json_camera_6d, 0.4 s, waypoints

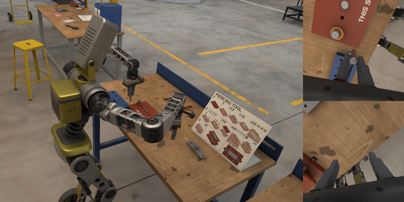R 110 169 1381, -10 85 51, 5 52 -85, 64. L -135 -46 1709, -11 85 52, -76 26 -59, 17. Base. Camera 1032, 10 -85 -51
{"right": {"position": [0.110, 0.169, 1.381], "rotation": [0.993, 0.061, 0.099, 0.052, 0.522, -0.852], "gripper": 0.064}, "left": {"position": [-0.135, -0.046, 1.709], "rotation": [0.635, 0.461, -0.620, -0.765, 0.262, -0.588], "gripper": 0.017}, "base": [0.000, 0.000, 0.000]}

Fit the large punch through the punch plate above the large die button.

{"right": {"position": [0.110, 0.169, 1.381], "rotation": [0.993, 0.062, 0.099, 0.052, 0.522, -0.851], "gripper": 0.064}, "left": {"position": [-0.010, 0.016, 1.631], "rotation": [0.553, 0.478, -0.683, -0.827, 0.213, -0.520], "gripper": 0.000}, "base": [0.000, 0.000, 0.000]}
